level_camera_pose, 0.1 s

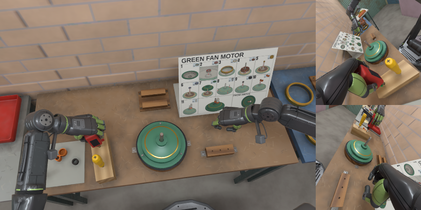R 262 883 345, 0 100 -1, -97 1 23, 7, tips 18 31 106, 18 63 108, 7 43 74, -9 40 66, -21 39 60. L -248 835 296, 0 100 6, -97 2 -23, 34, tips 23 -24 124, 22 -75 125, 3 -71 125, -12 -88 122, -28 -87 109. Base. Camera 1799, 0 89 46, 100 0 0
R566721336500600499403501523007t500500500i500500500m500500500r500500500l500500500 L438709324500600506403502477034t500500500i500500500m500500500r500500500l500500500 B500500500

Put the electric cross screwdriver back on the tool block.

Ri500501500r500500499l499500500 L438711324500600506403502477020t500462484i499528491m501511497
